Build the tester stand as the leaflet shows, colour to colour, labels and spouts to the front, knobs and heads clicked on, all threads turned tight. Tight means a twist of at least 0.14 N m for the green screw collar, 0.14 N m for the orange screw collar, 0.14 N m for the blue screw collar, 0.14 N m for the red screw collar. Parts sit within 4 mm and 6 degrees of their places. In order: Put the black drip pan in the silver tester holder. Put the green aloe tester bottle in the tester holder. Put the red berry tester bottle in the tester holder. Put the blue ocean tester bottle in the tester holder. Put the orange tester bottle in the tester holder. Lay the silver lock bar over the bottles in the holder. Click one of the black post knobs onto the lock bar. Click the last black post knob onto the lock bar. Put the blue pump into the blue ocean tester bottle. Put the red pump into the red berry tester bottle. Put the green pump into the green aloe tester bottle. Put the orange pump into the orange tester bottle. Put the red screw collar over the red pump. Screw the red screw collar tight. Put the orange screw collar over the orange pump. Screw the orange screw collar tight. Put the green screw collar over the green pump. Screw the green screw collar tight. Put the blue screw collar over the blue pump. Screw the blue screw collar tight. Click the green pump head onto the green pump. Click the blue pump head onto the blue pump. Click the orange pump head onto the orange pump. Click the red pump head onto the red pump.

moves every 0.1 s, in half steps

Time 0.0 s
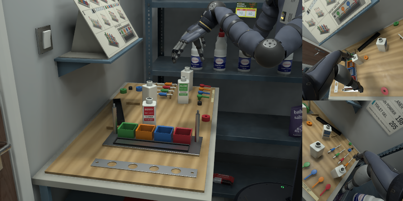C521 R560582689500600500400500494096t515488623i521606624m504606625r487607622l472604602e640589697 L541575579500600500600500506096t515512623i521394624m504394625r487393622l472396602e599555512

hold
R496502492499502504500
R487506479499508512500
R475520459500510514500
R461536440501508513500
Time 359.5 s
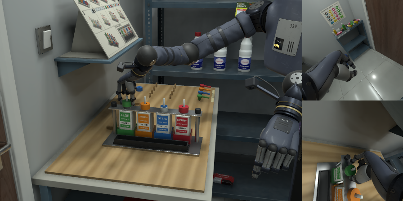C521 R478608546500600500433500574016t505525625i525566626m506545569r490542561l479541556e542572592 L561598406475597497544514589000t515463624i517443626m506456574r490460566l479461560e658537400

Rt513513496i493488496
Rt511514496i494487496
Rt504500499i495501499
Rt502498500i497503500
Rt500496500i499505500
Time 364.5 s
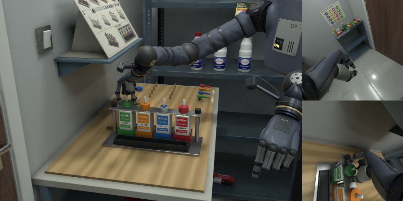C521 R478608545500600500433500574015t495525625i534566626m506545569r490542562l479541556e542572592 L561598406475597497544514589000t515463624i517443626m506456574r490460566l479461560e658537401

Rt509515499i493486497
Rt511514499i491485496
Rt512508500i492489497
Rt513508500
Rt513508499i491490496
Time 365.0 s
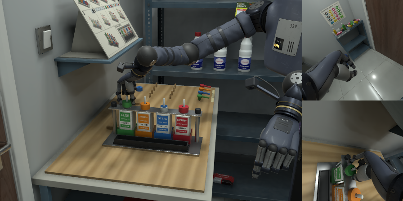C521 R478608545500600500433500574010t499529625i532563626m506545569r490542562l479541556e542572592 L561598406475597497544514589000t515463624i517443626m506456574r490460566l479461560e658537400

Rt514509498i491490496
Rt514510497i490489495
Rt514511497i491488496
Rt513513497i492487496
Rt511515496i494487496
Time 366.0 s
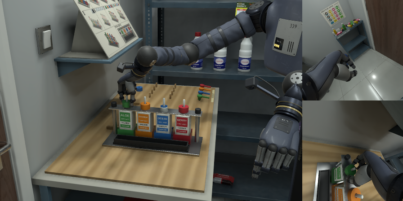C521 R478608545500600500433500574025t515519624i515573626m506545569r490542562l479541556e542572592 L561598406475597497544514589000t515463624i517443626m506456574r490460566l479461560e658537400

Rt485503500i515497500
Rt482508500i518492500
Rt486510500i512491500
Rt496511500i504490499
Rt506514500i495487498
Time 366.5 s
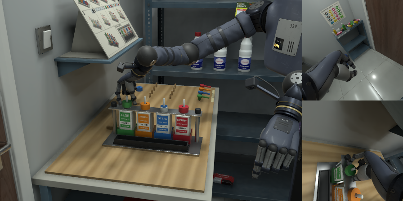C521 R478608545500600500433500574012t495527625i534564626m506545569r490542562l479541556e542572592 L561598406475597497544514589000t515463624i517443626m506456574r490460566l479461560e658537401

Rt511515499i492485496
Rt512509500i492488497
Rt512508500
Rt513508499i492489496
Rt513508499i491490496
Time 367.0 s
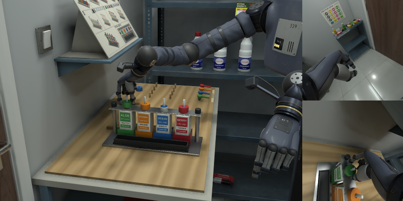C521 R478608546500600500433500574011t499529625i531563626m506545569r490542562l479541556e542572592 L561598406475597497544514589000t515463624i517443626m506456574r490460566l479461560e658537400

Rt514509497i490490495
Rt515511497i490489496
Rt515512497i492488496
Rt513514496i494487496
Rt510515496i495486496
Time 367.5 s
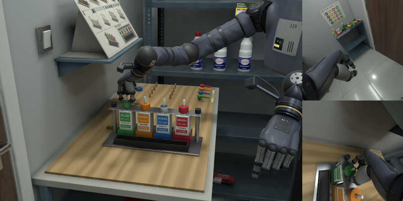C521 R478608546500600500433500574019t512522625i519568626m506545569r490542562l479541556e542572592 L561598406475597497544514589000t515463624i517443626m506456574r490460566l479461560e658537400

Rt503500499i496501500
Rt500497500i498504500
Rt498496500i500505500
Rt494498500i505503500
Rt487501500i512499500
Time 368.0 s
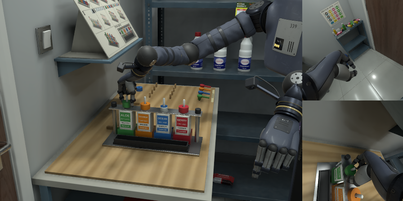C521 R478608545500600500433500574026t514519625i516573626m506545569r490542562l479541556e542572592 L561598406475597497544514589000t515463624i517443626m506456574r490460566l479461560e658537401

Rt482506500i517494500
Rt483509499i515491500
Rt492511499i507491499
Rt503513500i499488499
Rt510514500i493486497
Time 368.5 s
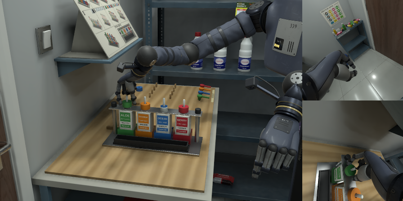C521 R478608545500600500433500574009t495530624i534563626m506545569r490542562l479541556e542572592 L561598406475597497544514589000t515463624i517443626m506456574r490460566l479461560e658537401

Rt513509500i492488497
Rt512508500
Rt512508499i492489496
Rt513508499i492490496
Rt514509498i491490496
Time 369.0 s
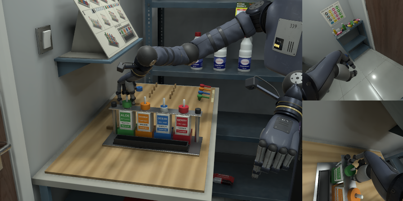C521 R478608546500600500433500574012t500528625i530564626m506545569r490542562l479541556e542572592 L561598406475597497544514589000t515463624i517443626m506456574r490460566l479461560e658537400

Rt515510498i491489496
Rt514511497i491488496
Rt513513497i492487496
Rt511514496i494486496
Rt505500499i495501499
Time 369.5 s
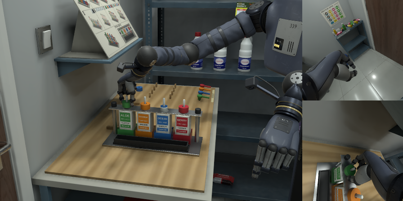C521 R478608546500600500433500574020t513522625i517569626m506545569r490542562l479541556e542572592 L561598406475597497544514589000t515463624i517443626m506456574r490460566l479461560e658537400

Rt502498499i498503499
Rt500496500i499505500
Rt498497500i503503500
Rt491499500i509501500
Rt484504500i516496500
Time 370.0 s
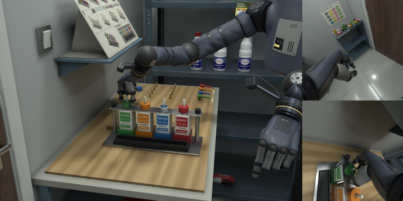C521 R478608545500600500433500574026t512518625i518573626m506545569r490542562l479541556e542572592 L561598406475597497544514589000t515463624i517443626m506456574r490460566l479461560e658537401

Rt481509500i517492500
Rt488510500i511491500
Rt498512500i502489499
Rt508514500i494486498
Rt512515499i492485496
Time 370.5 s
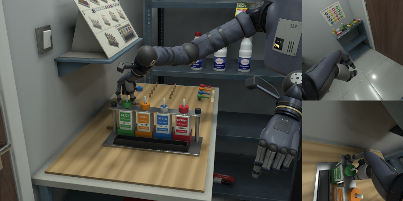C521 R478608545500600500433500574008t496530625i533562626m506545569r490542562l479541556e542572592 L561598406475597497544514589000t515463624i517443626m506456574r490460566l479461560e658537401

Rt513509500i493489497
Rt513507500i492489497
Rt513507499i491490496
Rt513508498i490490495
Rt514510497i491490495
